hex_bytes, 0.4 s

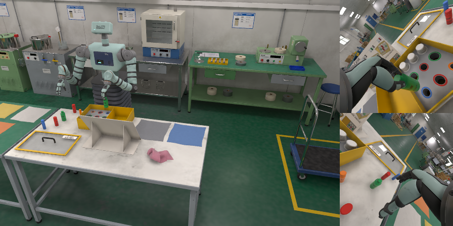R -951 996 2078, 0 100 0, -22 0 -98, 81, tips 13 -10 103, 18 89 104, 3 90 105. L -557 1013 2002, -1 100 0, 21 0 98, 14, tips 13 -24 104, 18 -50 105, 3 -52 105. Base. Camera 1232, 0 50 87, 100 -1 0

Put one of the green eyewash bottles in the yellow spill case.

7F981480B80080080000080080080080080080080080080080974E83E7FA7FF81CFF1800800800800800800800800800800800800
